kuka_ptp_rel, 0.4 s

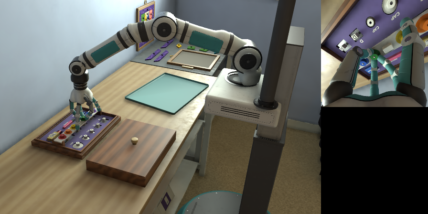R joints -19 66 57 -1 57 21, 724 223 66, 0 -2 -100, 100 -2 0, 17, tips 0 -16 147, 89 -29 145, 9 13 147, -10 13 147, -89 -29 145. Torso joints 733. Base. Camera -78 1371 866, 30 -83 -48, -93 -36 4

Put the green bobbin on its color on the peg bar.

GRIP(20.9)
SET_thumb({thumb_x 0.0, thumb_y -4.8, thumb_z 0.5})
SET_middle({middle_x 2.6, middle_y 3.1, middle_z 0.4})
SET_ring({ring_x -2.7, ring_y 3.0, ring_z 0.5})
